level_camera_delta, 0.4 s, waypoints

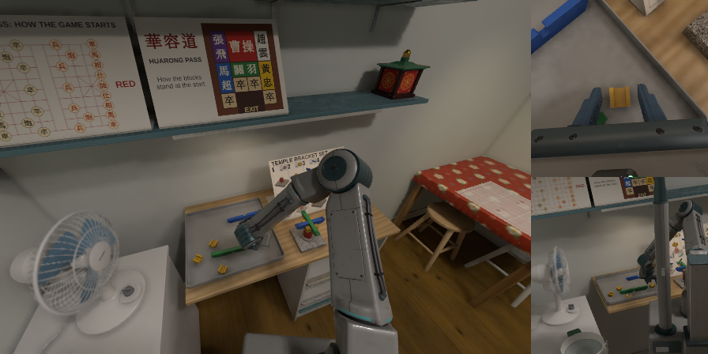R -22 708 501, 16 83 53, 96 0 -28, 48. Base. Camera 745, 0 60 80, 100 0 0

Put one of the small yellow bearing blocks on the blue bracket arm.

R502512502501500500500 B500500500
